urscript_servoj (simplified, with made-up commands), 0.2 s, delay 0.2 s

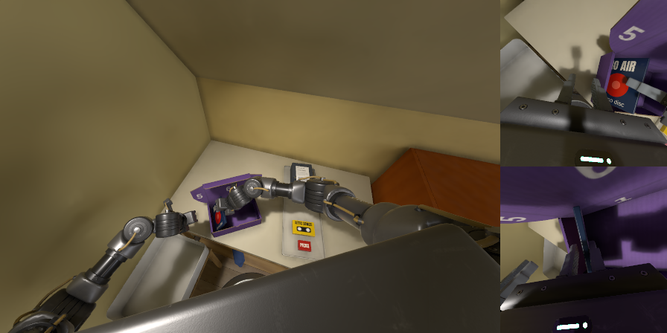R joints 42 12 -78 74 -37 -31 118, 495 39 102, 23 46 -86, 4 -88 -47, 21. L joints 17 28 -42 104 -49 -65 101, 467 178 138, 43 -10 -90, 6 -99 14, 30. Torso joints 946. Base. Camera 124 -18 876, 61 -15 -78, -24 -97 0
right: servoj([0.7316, 0.2018, -1.3567, 1.2859, -0.6478, -0.5383, 2.0650])
right: rq_move(207)
left: servoj([0.2979, 0.4968, -0.7373, 1.8109, -0.8507, -1.1356, 1.7708])
left: rq_move(185)
set_torso([0.946])
set_base([0.000, 0.000, 0.0000])

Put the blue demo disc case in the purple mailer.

right: servoj([0.7268, 0.2042, -1.3587, 1.2853, -0.6367, -0.5356, 2.0579])
right: rq_move(133)
left: servoj([0.2976, 0.5012, -0.7410, 1.8084, -0.8398, -1.1300, 1.7638])
